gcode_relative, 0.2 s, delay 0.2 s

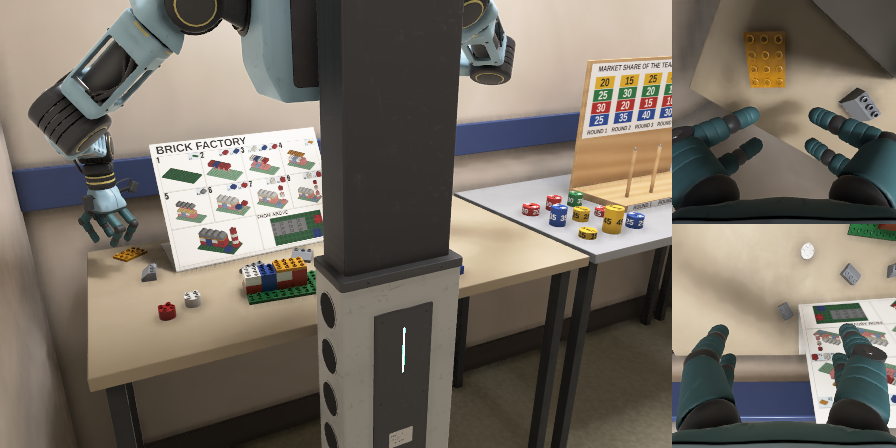R 367 -186 257, 0 0 -100, 0 100 0, 112, tips 19 -66 131, 19 66 131, -19 66 131, -19 -66 131. L 451 400 59, 0 -1 -100, -81 -58 1, 44, tips 19 30 114, 19 -30 114, -19 -30 114, -19 30 114. Base. Camera -775 386 510, 86 -38 -35, -41 -91 -2

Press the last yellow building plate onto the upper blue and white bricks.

T2 G91 G1 X9.7 Y-7.1 Z-11.4 A0.0 B0.0 C0.0 S44.0
